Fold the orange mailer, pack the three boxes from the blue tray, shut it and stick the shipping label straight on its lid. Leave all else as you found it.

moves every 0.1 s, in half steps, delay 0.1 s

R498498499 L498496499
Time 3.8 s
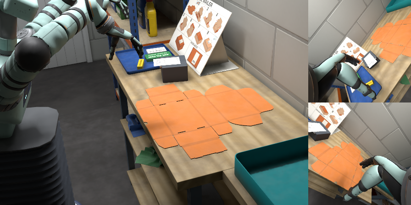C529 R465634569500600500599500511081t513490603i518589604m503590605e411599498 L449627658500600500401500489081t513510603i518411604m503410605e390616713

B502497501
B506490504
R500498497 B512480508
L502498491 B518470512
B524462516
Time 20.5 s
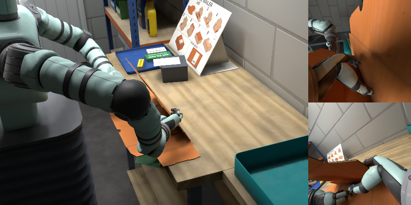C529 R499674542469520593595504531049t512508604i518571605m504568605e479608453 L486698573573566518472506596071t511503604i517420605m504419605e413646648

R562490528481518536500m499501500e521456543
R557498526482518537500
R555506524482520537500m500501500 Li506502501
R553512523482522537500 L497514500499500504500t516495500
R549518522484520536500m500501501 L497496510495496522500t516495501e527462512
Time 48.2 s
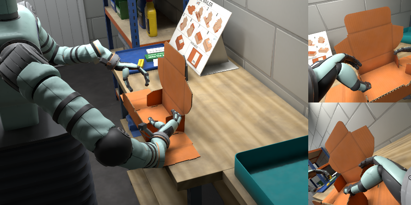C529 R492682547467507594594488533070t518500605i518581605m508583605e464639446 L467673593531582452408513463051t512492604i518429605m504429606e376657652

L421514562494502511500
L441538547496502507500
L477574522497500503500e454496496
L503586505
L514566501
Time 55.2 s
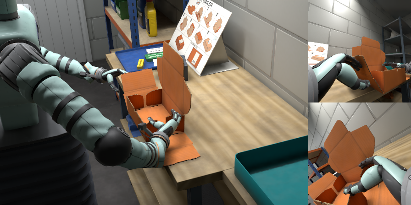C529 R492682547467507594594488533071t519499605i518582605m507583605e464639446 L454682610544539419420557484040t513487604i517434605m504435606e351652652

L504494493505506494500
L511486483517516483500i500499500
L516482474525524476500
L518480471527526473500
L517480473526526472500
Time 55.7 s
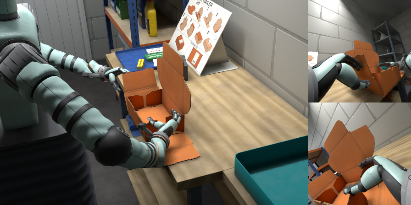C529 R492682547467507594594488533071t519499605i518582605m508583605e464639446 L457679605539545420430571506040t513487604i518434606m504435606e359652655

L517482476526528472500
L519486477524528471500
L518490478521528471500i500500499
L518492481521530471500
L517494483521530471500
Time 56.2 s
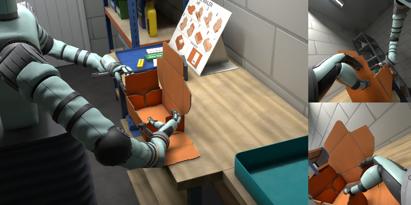C529 R492682547467507594594488533071t519499605i518582605m507583605e464639446 L461677600531553421458582538039t513487604i518435605m504435606e374650658

L518498478522528474500
L520502470525524482500
L518508463530518491500i501499501
L515512463537508505500
L511518468541502513500m500499500
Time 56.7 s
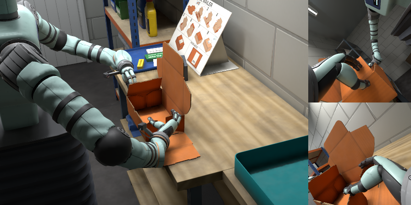C529 R492682548467507594594488533071t519499605i518582605m508583605e464639446 L466679592523569432477572565040t513487604i518433605m504435605e388645660

L507528475541500513500i500501500
L507528482536502516500i499501500
L509518489529506524500
L509508492526508529500
L511506493524508530500
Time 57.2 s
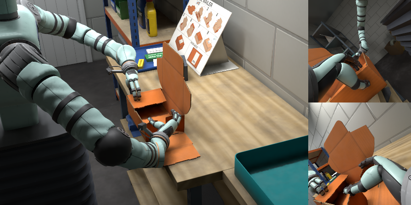C529 R492682547467507594594488533071t519499605i518582605m508583605e464639446 L467686588506589456470544585040t513487604i518434606m504433605e402633663

L511508493526508532500
L509512492527508530500
L506518492530506527500
L505528494532502521500m499502500
L504528495527500512500t499500500m499503500
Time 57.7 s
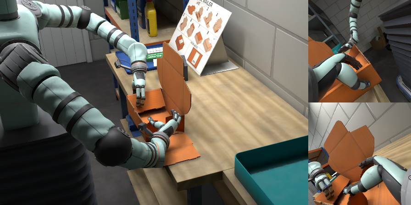C529 R492682547467507594594488533071t519499605i518582605m508583605e464639446 L469691588479596480467512594041t513487604i518434606m504433605e419624657

L501514496515502504500
Lt499499500
Lm500502500
L500500500
Lt500498500
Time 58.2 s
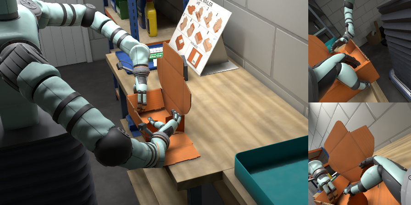C529 R492682547467507594594488533071t519499605i518582605m508583605e464639446 L469693587477596487468505594041t512488604i518434606m503434605e421623656

Lt500499500i500506500m501501500
L500498500500500503500m501500500
L499498502496500505500t501500500i500506500
L499498504492500504500t501485498i500509498m500505499
L499498507490500502500t503469491i500519494m500511497
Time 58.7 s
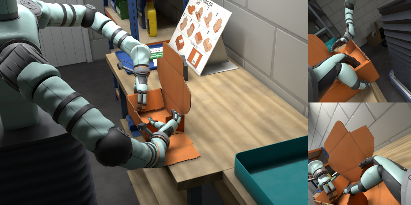C529 R492682547467507594594488533071t519499605i518582605m508583605e464639446 L469693588475595484468507594037t513486604i518439606m504435605e421624656

L496496507490500502500t504458482i499527489m500515495
L499496504490500502500i499521491
L502496501490500502500t504465482i500523490m500510497
L500496503490500502500i501524490m500510498
L500494503489502501500t504466483i501524490m500510498
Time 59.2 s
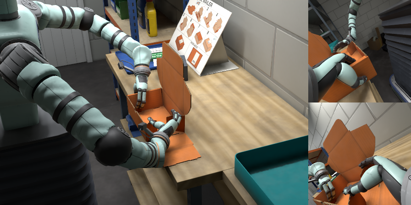C529 R492682547467507594594488533072t519498605i518582605m508584605e464639446 L468693590473593475467515593011t513472602i516450603m503449602e418627657

L499494502487502503500t505467482i500522490m500508498
L500496500489502504500t504470484i500522490m501507498
L499496502490502502500i500523489m501509497
L499496504489500501500t503470483i499524487m501510496
L499496504487500503500i499525486
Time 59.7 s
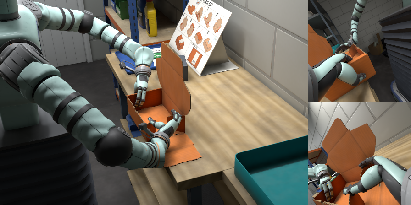C529 R492682547467507594594489533072t519498605i518582605m508584605e464639446 L468693591470589466468524592003t514467602i517451604m504452603e417630656

L499498504490502502500
L498498506493502502500
Lm499511494
L497496503497500500500
hold
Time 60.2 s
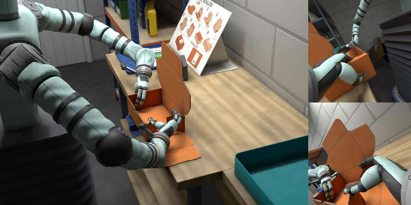C529 R492682547467507594594488533071t519499605i518582605m507583605e464639446 L468693591469587462469529591003t514467602i517451604m503452603e417632655

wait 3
Lt502471483m502511493
L497498500502500501500t501476488i499521490m502510495
L497504500509500505500t500480491i499518492m501509495
R498506499 L498510499516500506500t499483493i499515493m499508496
L497512497521500506500t498485494i498514494m499507496
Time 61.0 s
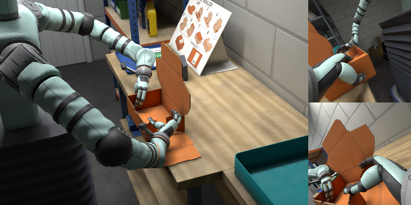C529 R492682547467507594594488533071t519499605i518582605m507583605e464639446 L468694591467588466468523592003t515468602i521451605m505452603e419630655

L494518498521500506500t497486494
L497524497521500506500t498487495i499513495m500506497
L496524499518500507500t501485494i498512495m500502500
Lt501485494
L497514500i499511495
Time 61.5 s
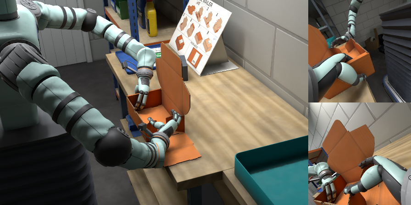C529 R492682547467507594594488533070t519499605i518582605m507583605e464639446 L468696591462591481467506594004t514468602i518452604m504451603e423626653

Lt501486495
hold
Li499511496
Lt500492497i499506498m500501500
Lt500499500i500501500m500501500
Lt500501500i500499500m500499500
Lt500501500i500499500m500498500
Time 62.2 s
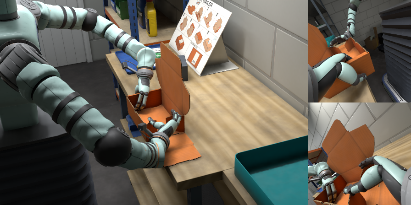C529 R492682547467507594594488533070t519499605i518582605m507583605e464639446 L468696591463591481467506594006t515469603i518451605m504451603e423626653

Lt500501500i500498500m500497500
Lt500502500i500497500m500497500
Lt499510501i500491501m500491501
Lt498518501i500485501m500485502
Lt498518501i500484500m500484501
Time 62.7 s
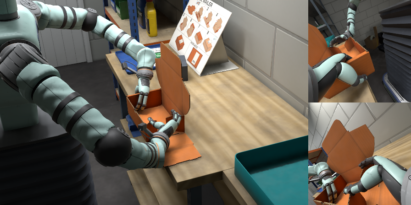C529 R492682547467507594594488533070t519499605i518582605m507583605e464639446 L468696591463591482467506594020t514476604i518444605m504443604e423626653

Lm500489501
Li500494500
Lt500503500
hold
hold
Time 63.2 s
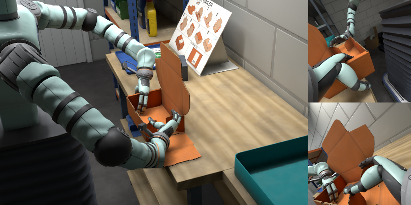C529 R492682547467507594594488533070t519499605i518582605m507583605e464639446 L468696591463591482467506594050t512492604i518429606m504430605e423626653

hold
Lm499499500
L494494501500500497500
L492462501497498482500
R499494492 L492434501500498469500
R497470475 L493424502506498464500e460454542
R497456453 L495424503511496465500m501500500
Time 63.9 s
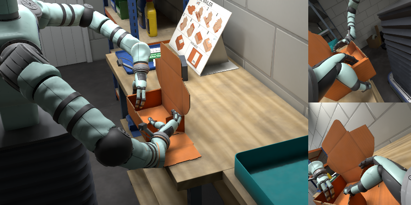C529 R492681546467507594594489533071t515498605i518582605m505582605e464637443 L467687591480596482468510594050t512492604i518430606m503429605e415619661

R495462434t498498500i499501500 L495428503515496466500
R486478426494504498500e481450451 L510444490517498467500
R469490433479516494500t500499500i500501500 L546472463517498473500
R459498443468524489500 L573494443517498476500
R455502445465526486500 L582500435517498476500
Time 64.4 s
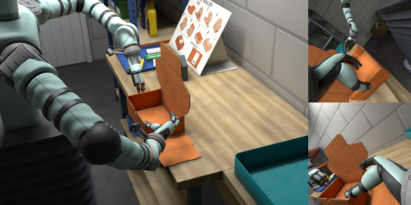C529 R488675529476519595596489526074t513496605i518583605m503582605e454625427 L475674587510599497468506594050t513492604i518430606m504429605e420609660

R452502445465526486500 L566512448515498479500
R449506443467528486500e452466461 L532536474
R455522435478528489500e459478471 L507556495
R471546425497528495500 L497562503
R485564418517526498500 L497562503
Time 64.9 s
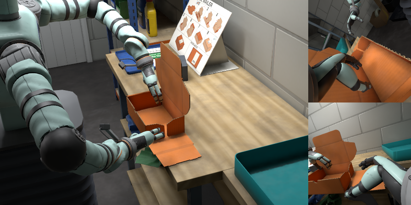C529 R478680511504545589599484503074t513496604i518583605m503583605e440620416 L487683579521598506467501594050t513492604i518430606m504429605e429616652

R494574415531522500500 L499562502
R497566431530516501500 L500554500e500532487
R496542461519508502500 L497534500e502518491
R496518486 L496518502
R496504499503502500500 L496516502
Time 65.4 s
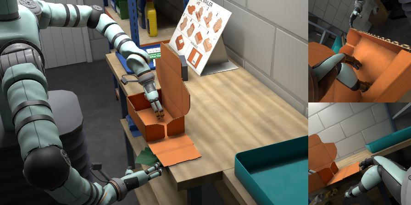C529 R477695494518526595598486486074t513496604i518583605m503582605e434630417 L487697579521598506467502594050t513492604i518430605m504429605e429623649

L497516503i500499500
R500498503500500500500
hold
Lt502500501
R502498501 L499516504
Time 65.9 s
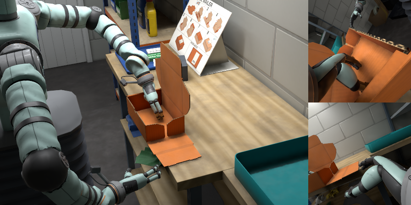C529 R476695494518526595598486485074t513496604i518583605m503582605e433630417 L487697579522597505467502594050t511492604i517430605m504429605e429624649

hold
L499516504500500500500t503500501
R503498503 Li502498501
hold
hold
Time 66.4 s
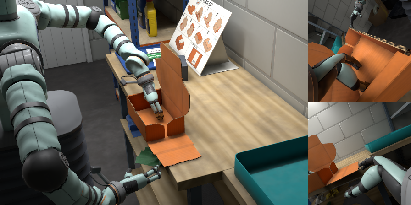C529 R477696494518526595598486485074t513496604i518583605m503582605e434631417 L487697579522597506467502594050t512492605i517430605m504429605e429624649

Lt503500500i502498500
Lt503501500i501499500
R503502505t500502500i500497500m500497500 Lt502494500i501504500m500503500
R517528517507500504500t500508500i500491500m500492500 Lt502488499i500508499m500505499
R530558533516500506500t500512500i500487500m500488500 Lt501489499i500507499m500504499
R540550556513500503500t500511500i500487500m500488500 Lt502491500i500505500m500501500
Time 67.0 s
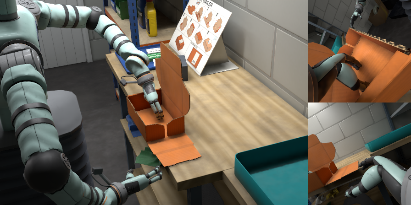C529 R479700496518522596598488485064t513501605i518577605m503577605e435639422 L486697579522597506467502594047t511492605i517430605m504433605e429624649

R545522571504500501500t500510500i500494500m500495500 Lt502494499i501503500m500498500
R537480553500492497500t500504500i500496500m500495500 Lt502495500i501502501
R524444527495482491500t500504500 Lt502496500i501501500m500498500
R523430522492472481500t500507499i500494500m501503501 Lt502497500
R525432526489464473500t500502500i500499500m502509501e547448497 Lt502498500i501500500
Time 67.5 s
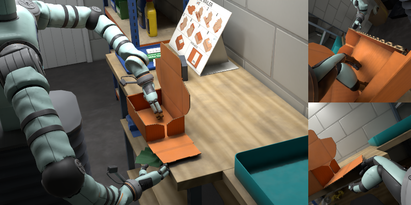C529 R486698507511518598598484492038t513512605i518566605m502558604e442639425 L486697578523597506467502594048t510492604i516431605m504431605e429624649

R513450521486464470500 Lm500499500
R505458519487468466500m500502500 Li501499501
R500462518488472464500 Lt502498501
R500464518488474464500i500502500
R501468521488474464500
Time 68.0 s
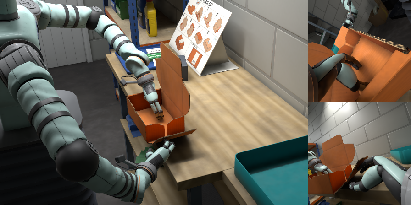C529 R488686513490530595587456523039t513513605i517565605m503566605e450630426 L486697579522597505467502594049t511492604i517431605m504430605e429624649

R501470524491474464500 Lt502499500
R500474528494474464500
R499478530495474462500
R497480532495474462500i501501501
R497480532495474462500
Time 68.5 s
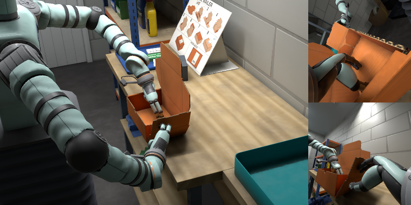C529 R487680519481543588558432546040t513513605i517566605m503566605e456628429 L486697579522597505467502594049t511492604i517432605m504430605e429624649

R499482530496474463500
R502484530498474465500i501500500
R503488528501472464500
R503492525501472464500
R503494525502472466500
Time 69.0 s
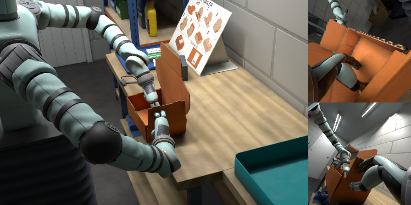C529 R487677527476552582518419556040t513513605i519566606m503566605e463627436 L486697579522597505467502594049t511492604i517432605m504430605e428624649

R503496525502470466500i499500500
R499500533495472468500
R495506540487478471500
R491510539475488477500
R489516535463496482500
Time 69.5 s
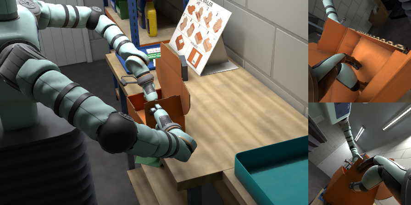C529 R486678535474563573479423560040t513513605i518565606m503566605e470625444 L486697579522597505467502594049t511492604i517432605m504430605e428624649

R492524529460500485500
R494530523460500488500i500500499e528460526
R496524517461496497500m500500501e534456538
R501514514462492505500e536452548
R505508512462492508500
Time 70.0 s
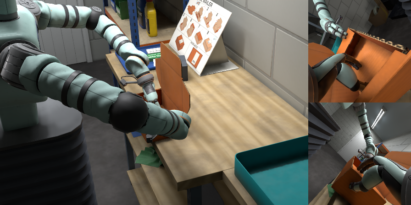C529 R484685540479587545471451582040t513513605i518566605m503566605e478614453 L486697579522597505467502594049t511492604i517431605m504430605e429624649

R505508512461492510500
R504510511460492508500i500500501
R503514513459492505500m500498500
R501524511462496500500m500497500
R501532508464498494500
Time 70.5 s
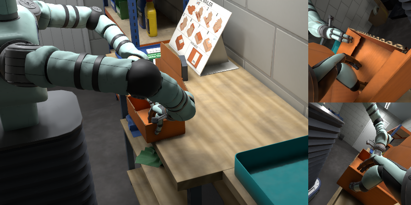C529 R485689542471595509467481592041t513513605i518566606m504567605e486603471 L486697579522597505467502594048t511492604i517431605m504430605e429624649

R500522503477498494500
hold
R500502500498500499500m500498500
hold
hold
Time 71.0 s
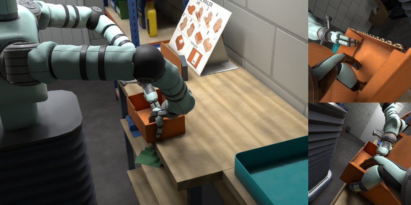C529 R485693542474596496466495594040t513513605i518566606m504565605e487601477 L486697579522597505467503594048t511491604i517431605m504430605e428624649

hold
R501498498499500502500t500502500i500498500
R501498498499500504500t500505500i500494500m500499500
R503500497502500507500t500505500
R504498495505500507500t500501500i500499500
R504498493506500508500t501515496i500489497m500493498
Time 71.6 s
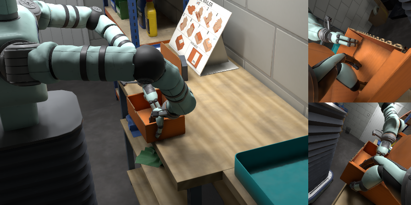C529 R485693542471596497466493594036t513516605i518563606m504565606e487603476 L486697579522597505467503594048t511491604i517431605m504430605e429624649

R504498493508500509500t503530489i499479493m500488496
R504498493508500509500t504539481i499472489m500485495
R503496497506498508500t504534483i500479492
R503494500506498508500t505535482i501477490m500490497
R504494498505500509500i501476490m500489497
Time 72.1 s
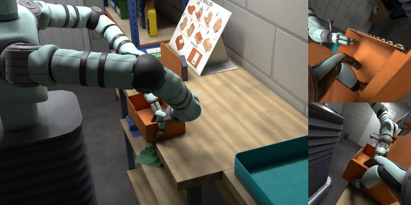C529 R486693540463593503466484593016t513526602i518554604m503555603e486608474 L487697579522597505467503594049t511492604i517432605m504430605e428624649

R503494500505500509500t505534481i499477490m500490497
R503492500508500509500t505532482i501481492m501492498
R503492500508498509500i501479490m501493498
R501494498506498508500t504531482i500477489m501491497
R501494498506498508500i499475488m500489496
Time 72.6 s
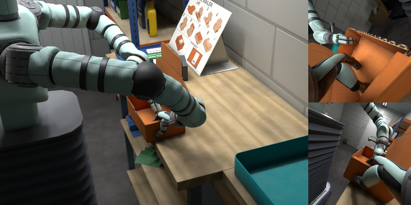C529 R487693539455589508467476591003t514533602i517549604m504549603e485612473 L487697579522597505467503594049t511492604i517432605m504430605e428624649

R503494497506498508500
hold
R500494497502500501500t504532481i499475486m500489494
R500494497502500501500
hold
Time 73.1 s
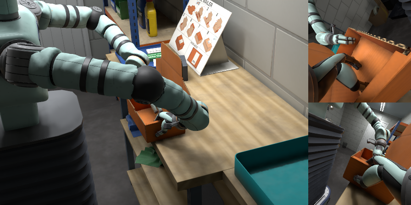C529 R487693539452587510468471590003t514533602i517549605m503548603e485614473 L487697579522597505467503594048t511492604i517431605m504430605e428624649

hold
R500502497491500498500t503530483i500477488
R498508499484500494500t502525487i500480490m501491495
R497514500481500492500t501521490i500483492m501492496
R497520500479500494500t501519491i500484493m501493496
